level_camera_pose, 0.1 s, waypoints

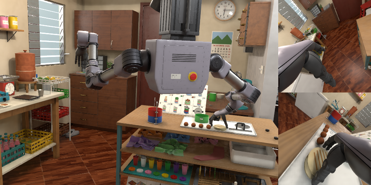R 602 548 1787, -8 100 3, -95 -9 30, 93, tips 16 -24 118, 24 84 126, 5 84 125, -11 40 67, -27 37 60. L -375 143 1733, 0 100 0, 26 0 -96, 96, tips 15 12 123, 26 -105 124, 5 -106 125, -16 -106 122, -40 -102 103. Base. Camera 1357, 1 18 98, 100 -4 0
R650637697492600503405491530093t500500500i500500500m500500500r500500500l500500500 L406536683500600500526500404096t500500500i500500500m500500500r500500500l500500500 B500500500

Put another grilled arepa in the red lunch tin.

R651637697492600502405492530086i499492500m500492501
